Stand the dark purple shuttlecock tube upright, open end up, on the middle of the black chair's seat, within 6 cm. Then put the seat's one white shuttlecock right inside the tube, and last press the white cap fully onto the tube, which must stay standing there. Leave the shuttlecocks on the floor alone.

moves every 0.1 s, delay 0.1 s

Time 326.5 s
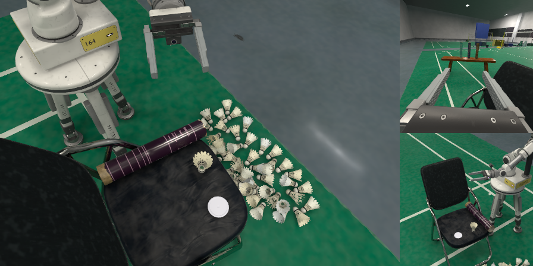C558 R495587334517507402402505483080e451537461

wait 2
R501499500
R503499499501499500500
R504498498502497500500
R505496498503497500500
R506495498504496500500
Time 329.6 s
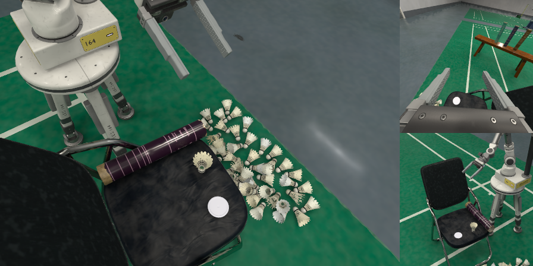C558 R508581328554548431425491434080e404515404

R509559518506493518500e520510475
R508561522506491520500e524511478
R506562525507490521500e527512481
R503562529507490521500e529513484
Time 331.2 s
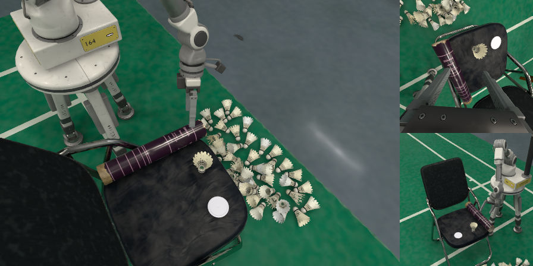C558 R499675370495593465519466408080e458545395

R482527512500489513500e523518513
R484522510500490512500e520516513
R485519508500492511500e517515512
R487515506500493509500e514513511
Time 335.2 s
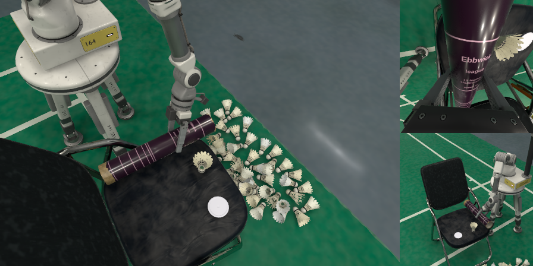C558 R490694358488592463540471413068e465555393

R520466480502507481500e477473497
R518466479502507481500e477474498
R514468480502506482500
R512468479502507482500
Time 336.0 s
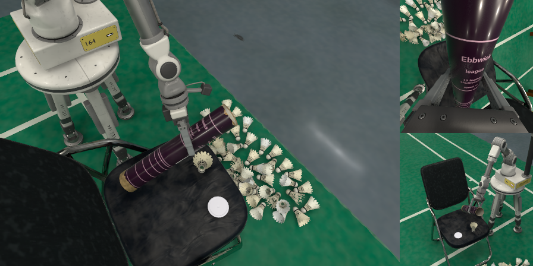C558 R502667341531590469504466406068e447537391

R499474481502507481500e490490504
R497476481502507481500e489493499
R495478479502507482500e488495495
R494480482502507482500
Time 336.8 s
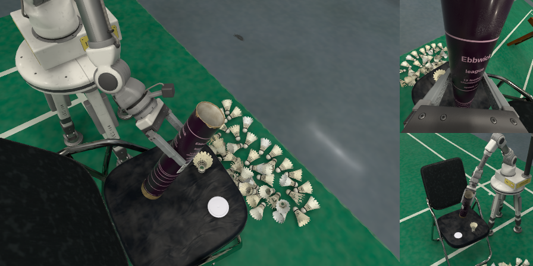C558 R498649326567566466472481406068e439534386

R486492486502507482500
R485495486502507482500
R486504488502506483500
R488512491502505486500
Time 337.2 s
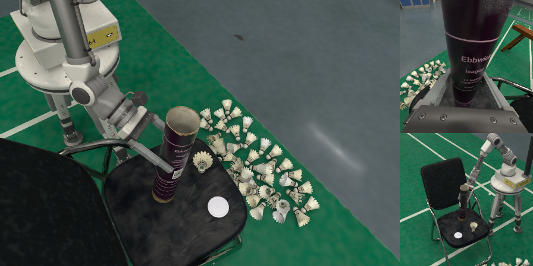C558 R493647320578548461459493409068e436539377

R492516494501503491500
R497515498
R500510500
hold
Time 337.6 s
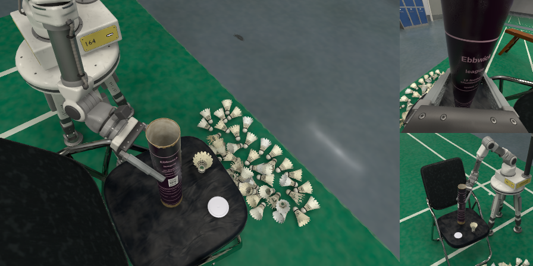C558 R490653318582540459455499411068e438546370

hold
hold
R500505500
R500510500
R500512499
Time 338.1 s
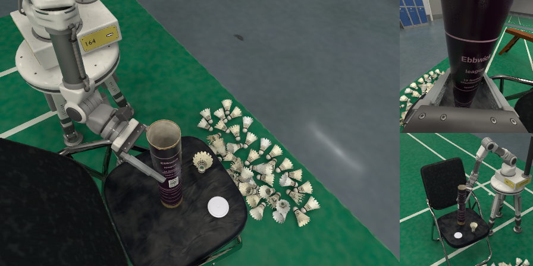C558 R490654318582541459456499410068e438548369

R500511500501500500500
R500507500
R500503500500500500512
hold
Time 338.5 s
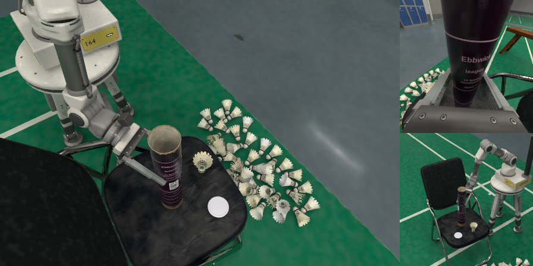C558 R490658318582541459456500410068e439550368

hold
hold
hold
hold
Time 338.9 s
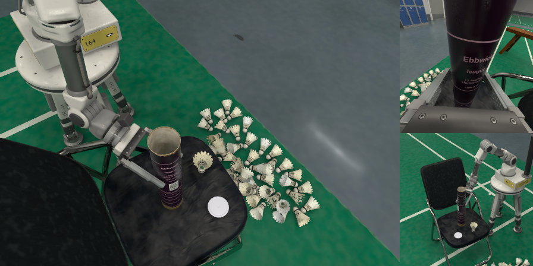C558 R490658318582541459455500410080e439550368

hold
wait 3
R495502503
R488503507
R477507512
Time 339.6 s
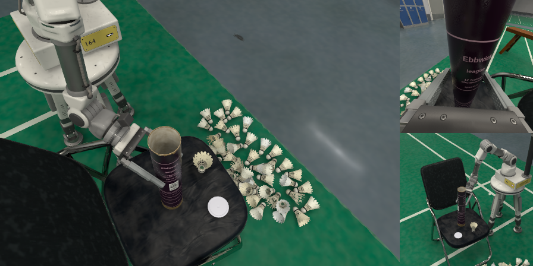C558 R489659319582541459456500410080e439550367

R469509518
R468510527502500503500
R477508534504500507500
R495503537507501512500
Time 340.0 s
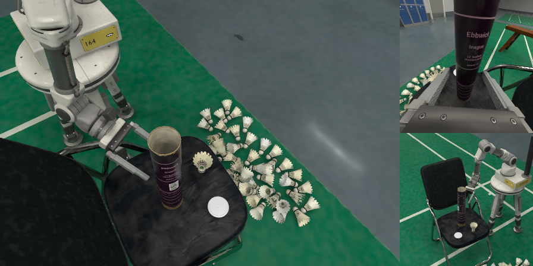C558 R477662327580544460455500411080e436549366

R513500537509501515500
R525501535510500517500
R527506530510501517500
R530514522509501517500
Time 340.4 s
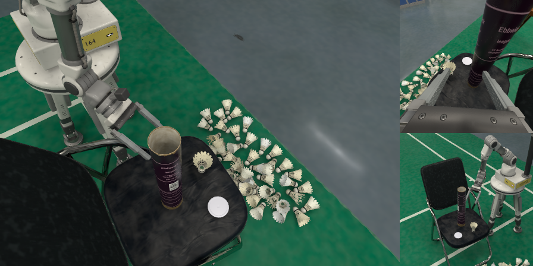C558 R482663342569564465455500411080e441538383

R532522514509501517500
R534531505510501517500
R535536499510501517496
R533536495509500515500e519527486
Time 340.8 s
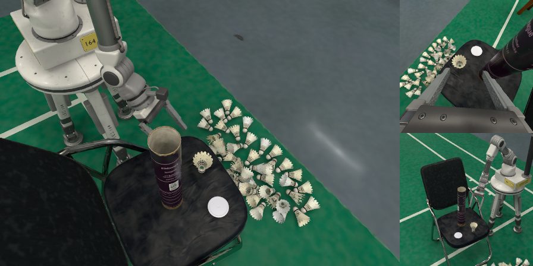C558 R495673347550582474453501412078e449541386

R527532494507500513500e513528481
R519524495504501509500e505523480
R512515497503501505500e500515484
R506506499e500507492
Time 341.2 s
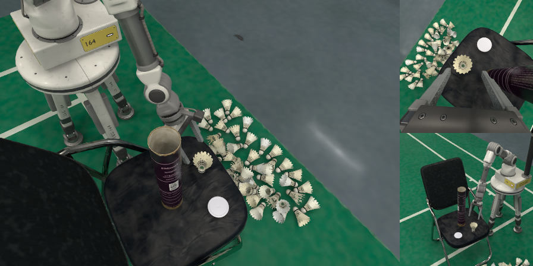C558 R506685345536591481452500412076e452551379

R502502499500500501500e500502497
hold
hold
hold
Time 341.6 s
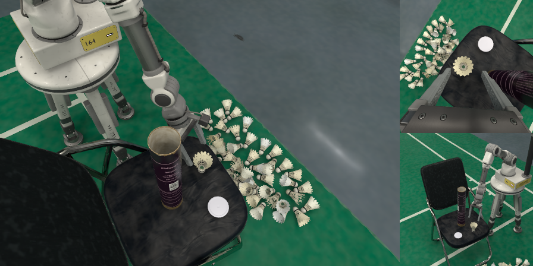C558 R507686345534592481452500412076e452551378

R502504501
R504508502
R507517502
R509523501
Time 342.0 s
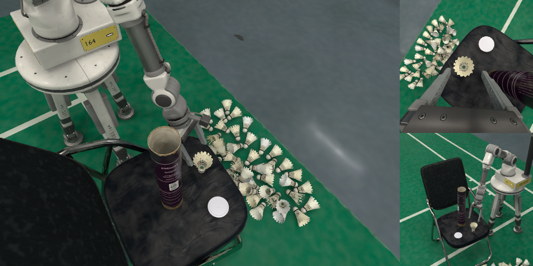C558 R508688346534592481452500412076e455554379

R510525499
R509523497
R507518497
R504512498
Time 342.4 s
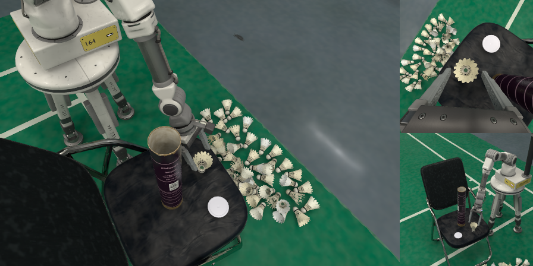C558 R511698345534592481452500412076e460563378

R502506498
hold
R500500500
R500500500500499500497
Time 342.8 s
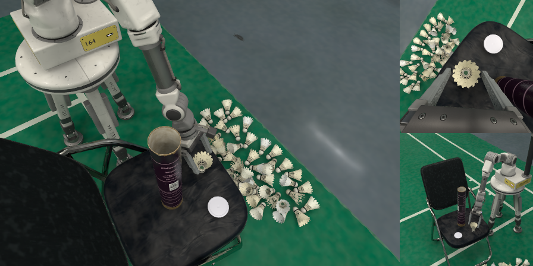C558 R512700345534592481452500412076e461564378

hold
R499500500500500500497
hold
R500500500500500500497
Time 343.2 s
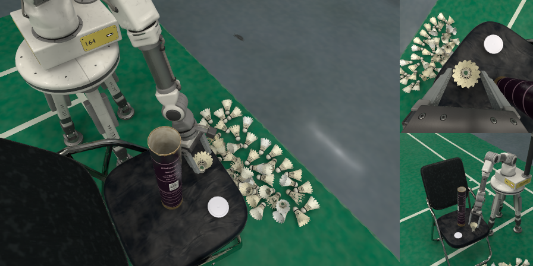C558 R512700345534592481453500412071e461564377

hold
R500500500500500500497
hold
R500500500500500500497
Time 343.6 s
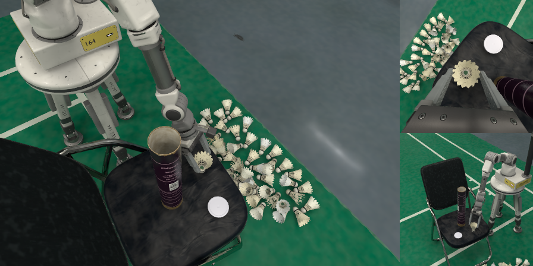C558 R512700345535592481453500412065e461564377

hold
hold
hold
R500493500
R500485500
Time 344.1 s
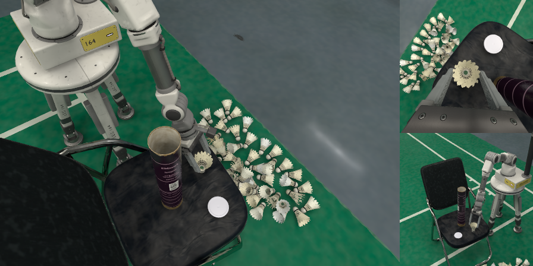C558 R512700345534592481453500412063e461564377

R498471500500502500500
R496460500501504500500
R492450500501507500500
R487447499500510500500
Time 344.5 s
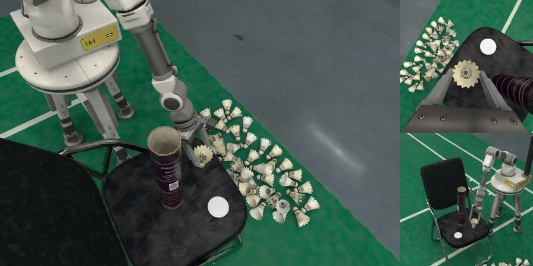C558 R510684344533592480448500415063e453551379

R485445500500512500500e473458519
R483446499500513500500e468461516
R482446499500514501500
R482446499500514501500
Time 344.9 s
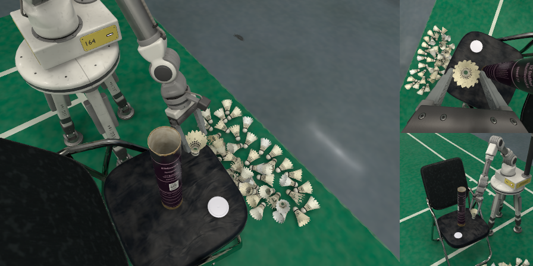C558 R504662344529592474433500426063e441535387

R482445499500514500500
R482445499501514500500
R483446499501514500500e466477520
R483446497500514500500e470480521
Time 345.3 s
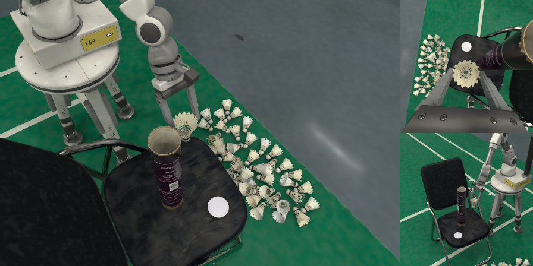C558 R496639343524592469420501441063e426523395

R483446496500514501500e474483524
R483445494500514501500
R483447492500514500500
R484447489500514500500
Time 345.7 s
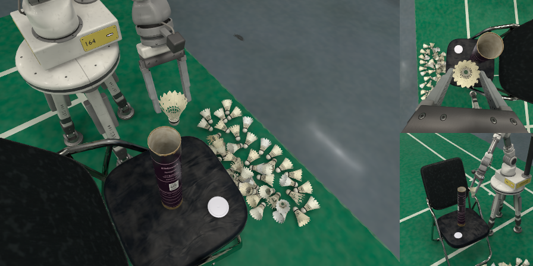C558 R489616341517592464409500458063e416517405

R485451487500513500500
R487457486500511500500
R490469488500508500500
R494481492500505501500
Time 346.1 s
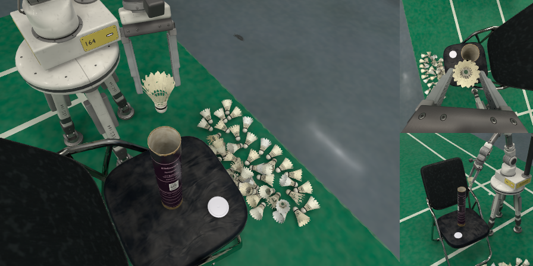C558 R484599336511592462404501473063e412515409

R498491496
R500497499
R500500500
hold
hold
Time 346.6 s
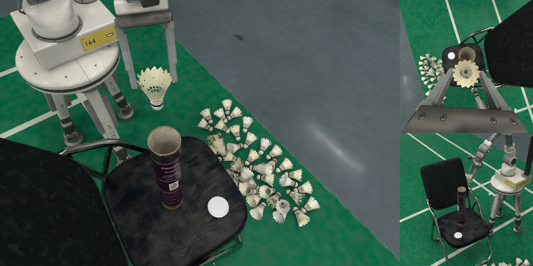C558 R483596335510592462403500474063e412515409

R501501495500500500490
R502501488500500500490
R505502477500500500490
R507504469500500500490
R507514466500500500490
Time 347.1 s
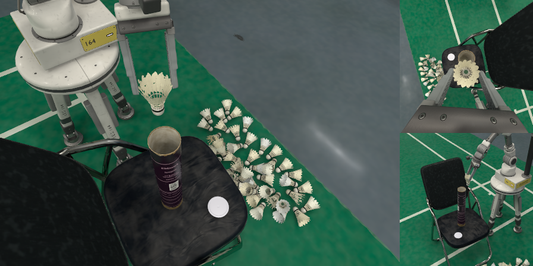C558 R485597328510592462403500474060e415517403

R506523470
R504533481e507511476
R502537493500500499500
R500534500
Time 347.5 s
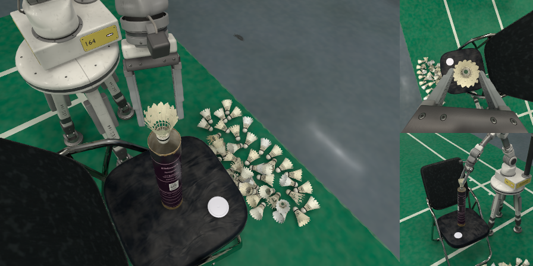C558 R487607318510592462403500475060e419522393

R501529501
R500521500
R500514500500500500514
R500507501
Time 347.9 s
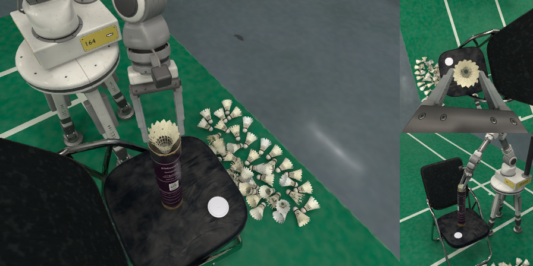C558 R487618318510592462403500474061e421523391

hold
hold
hold
hold
R500497499502500501500
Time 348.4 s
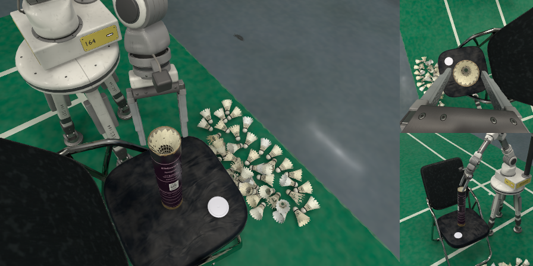C558 R487619318510592463403500475074e421523391

R500495499504500501460
R500493500508500502460e494506485
R500492501511500503460e492510478
R499495500513500503460e493513474
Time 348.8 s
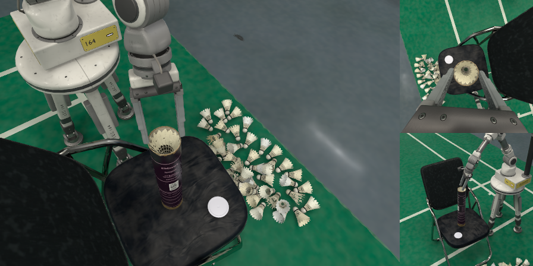C558 R488617318508595470403500474047e420526385

R500499501513500502500e496515474
R500505500512500502500e497517474
R500510500510500502500e497518475
R500518500506500502500e497516479
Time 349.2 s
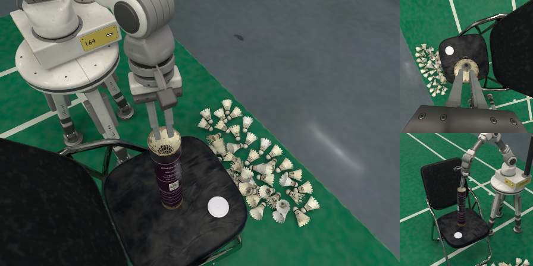C558 R487617318504599487403500475014e419532375

R500525500e496514482
R500527501e495512485
R499524500e494511487
R500521500e497509490
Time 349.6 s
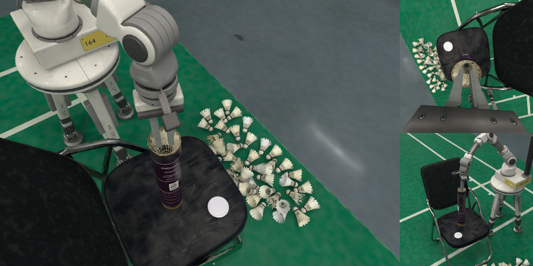C558 R487627319502599490403500475014e417538368

R500521500
R501518500
R500515500
R500508500
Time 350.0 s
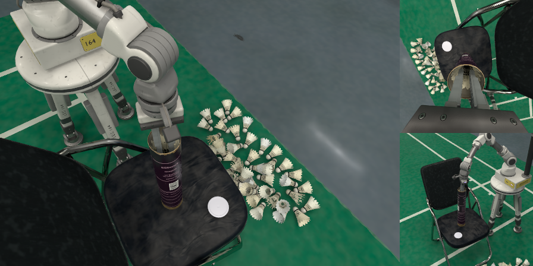C558 R487635319502599490403500474014e418540365

R500503500
hold
R500500500500500500493
R500500500500500500493
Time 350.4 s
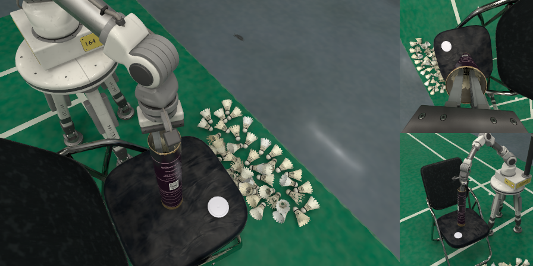C558 R487636319502599490403500475014e418541365

R500499500500500500492
hold
hold
R500500500
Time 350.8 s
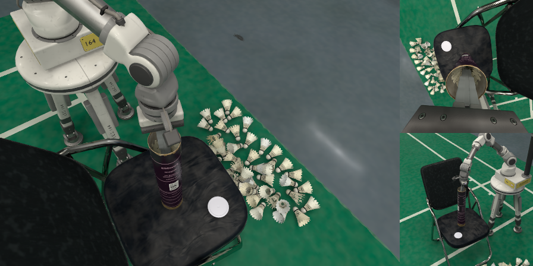C558 R487636319502599490403500475000e418541365

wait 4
R500494500
R500485500
R500471500
R500459500
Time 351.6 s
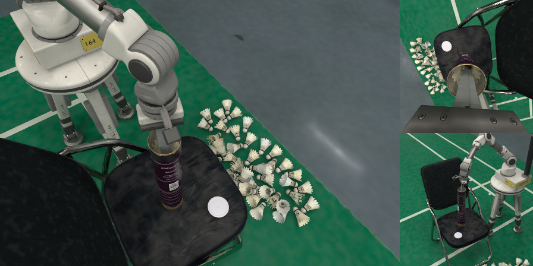C558 R487632319503599490403500475000e417539367

R502449500
R508449499498500499540
R527465498493501498540
R546485497489501498540
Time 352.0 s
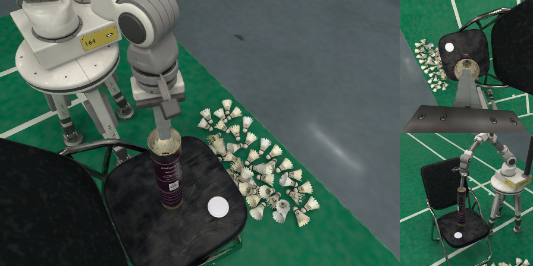C558 R490612318504599488403500475012e418534372

R557499496486501498540
R557506495486501497540
R551519497487501497532
R542534497489501497500
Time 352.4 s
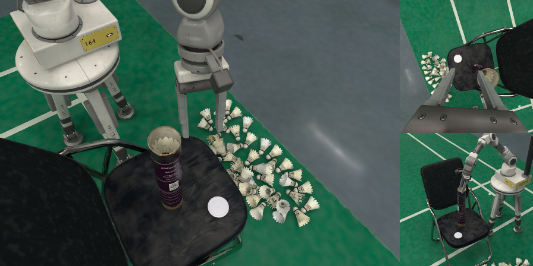C558 R512612318507595470403500476070e433540374

R531546498491501498500
R521553498494501498500
R513557499496500499500
R507557499497500499500
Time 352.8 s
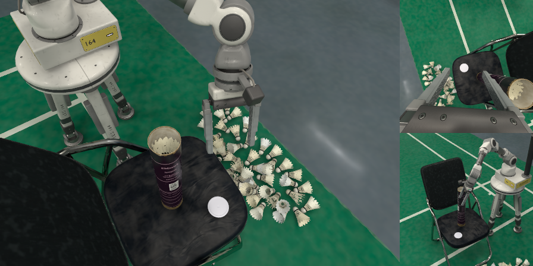C558 R524631317509591460402500478080e443548372

R504557500
R502558500
R500558500499500500500
R499557500
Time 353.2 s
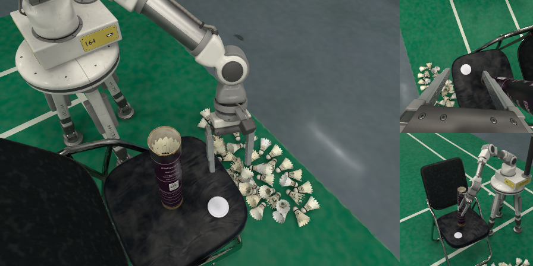C558 R525655317509590458402500478080e450558370

R499558500
R498557500
R499557501
R498556500
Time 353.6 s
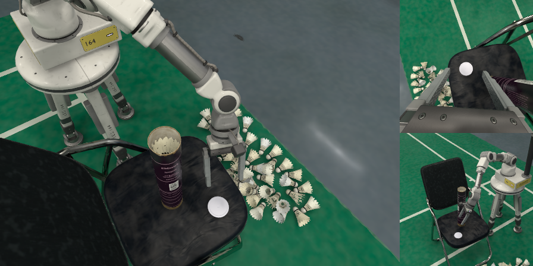C558 R525679317509590457402500478080e456571368

R499554501
R499547500
R499535500
R499522500
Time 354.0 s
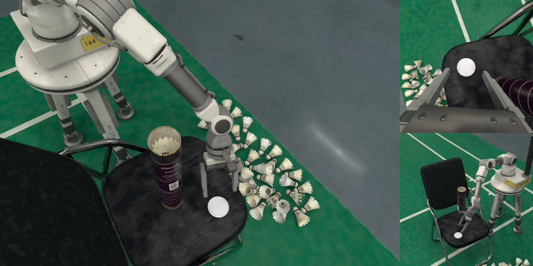C558 R524700317509590458402500478080e461585367

R500510500
hold
hold
hold
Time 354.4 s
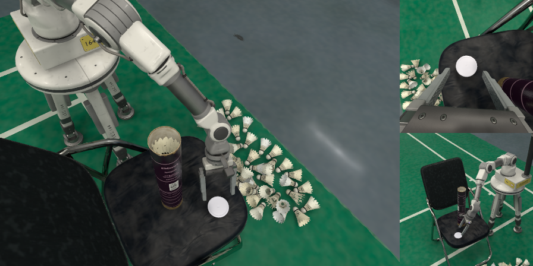C558 R524704317510590457403500478080e461587367

hold
R500503498
R500508495
R501516492
R502522490
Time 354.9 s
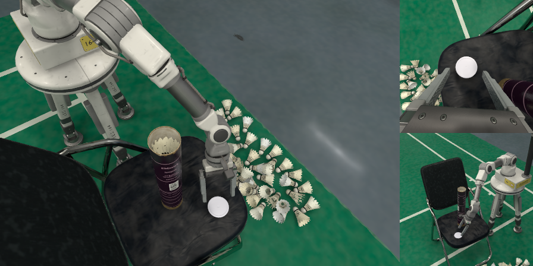C558 R524707315510590457403500478080e461591366

R502522490
R501518491
R501513493
R501509495
